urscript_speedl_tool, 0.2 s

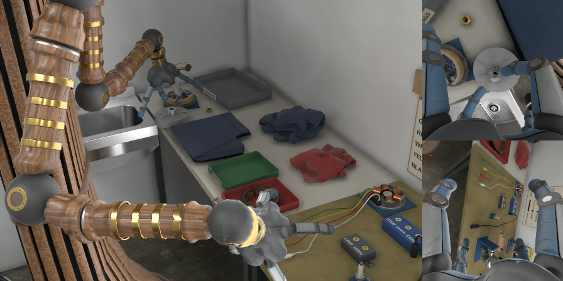R 116 757 883, 40 68 61, 91 -37 -19, 195, tips 0 -110 179, 109 0 179, 0 109 179, -109 0 179. L -214 873 1910, 15 98 12, 62 0 -79, 54, tips 0 37 168, 140 0 163, 0 -37 167, -146 0 158. Base. Camera 962, -3 49 87, 100 5 0

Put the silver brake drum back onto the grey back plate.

speedl(in_tool([0.000, 0.000, 0.000, 0.00, 0.00, 0.00]), a=5) # right
rq_move(0) # right
set_thumb([0.000, 0.000, 0.000]) # right
set_index([0.000, 0.000, 0.000]) # right
set_middle([0.000, 0.000, 0.000]) # right
set_ring([0.000, 0.000, 0.000]) # right
speedl(in_tool([-0.011, 0.000, 0.056, 0.00, 0.00, 0.00]), a=5) # left
rq_move(184) # left
set_thumb([0.000, 0.000, 0.000]) # left
set_index([0.000, 0.000, 0.000]) # left
set_middle([0.000, 0.000, 0.000]) # left
set_ring([0.000, 0.000, 0.000]) # left
set_base([0.000, 0.000, 0.00])
